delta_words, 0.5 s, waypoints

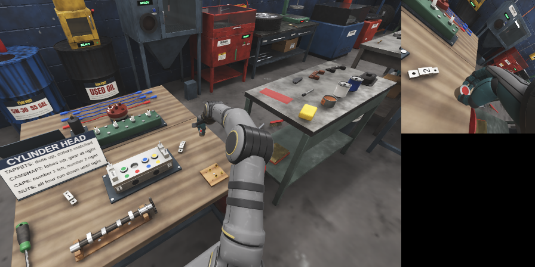R 6 592 704, 0 100 0, -30 -1 95, 20, tips 13 25 104, 20 57 105, 5 57 105. Base. Camera 696, 0 65 76, 100 0 0

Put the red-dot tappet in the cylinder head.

R left 155 up 65 near 100 cw 2 close 15t503529487i498484495m500487495 B500500500
